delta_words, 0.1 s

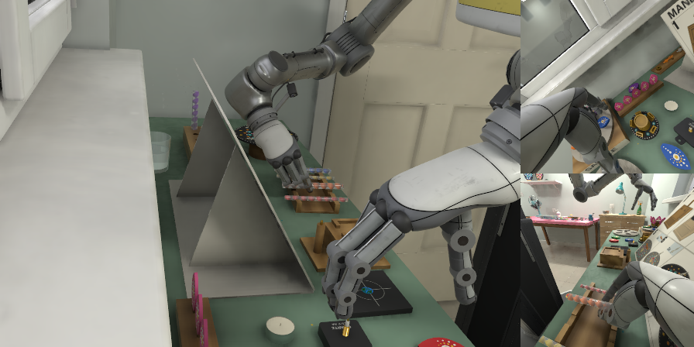R 135 426 992, 54 84 6, 13 -2 -99, 1, tips 16 37 134, 18 61 135, 7 49 68, -11 47 60. L 153 265 400, 0 100 0, 99 0 16, 104, tips 9 10 133, 25 -112 135, 6 -113 135, -11 -113 131. Base. Camera 463, 4 38 92, 100 -9 0

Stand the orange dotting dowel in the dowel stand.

R left 13 up 20 away 12 tipleft 4 close 1t501512496i501489496m500500500r500500500 L right 0 tipaway 0 B500500500
